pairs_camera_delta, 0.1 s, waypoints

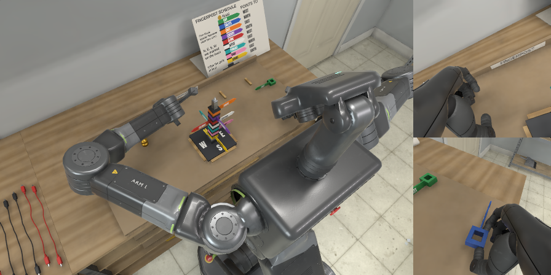R 364 -103 1190, -36 27 89, 76 -47 45, 16, tips 17 25 107, 17 67 108, 6 44 69, -10 40 61, -21 40 55. L -137 -79 1030, 15 43 89, 64 64 -42, 27, tips 16 -18 107, 16 -76 108, 6 -43 74, -10 -41 65, -22 -40 58. Base. Camera 1004, 1 -53 -85

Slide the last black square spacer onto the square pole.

R: position x=-77 y=-27 z=-85 rotation rx=-12.8 ry=-21.6 rz=-14.2 grip=-14 thumb thumb_x=+1 thumb_y=+12 thumb_z=-4 index index_x=+2 index_y=-13 index_z=-6 middle middle_x=+0 middle_y=+0 middle_z=-3 ring ring_x=+0 ring_y=+1 ring_z=-4 little little_x=+0 little_y=+0 little_z=-2 | L: position x=-95 y=+15 z=+70 rotation rx=-7.0 ry=-9.5 rz=+1.8 grip=+1 thumb thumb_x=+1 thumb_y=-1 thumb_z=+0 index index_x=+0 index_y=+0 index_z=+0 middle middle_x=+0 middle_y=+0 middle_z=+1 ring ring_x=+0 ring_y=+0 ring_z=+1 little little_x=+0 little_y=+0 little_z=+1 | base forward=+0 left=+1 turn_left=+0.0
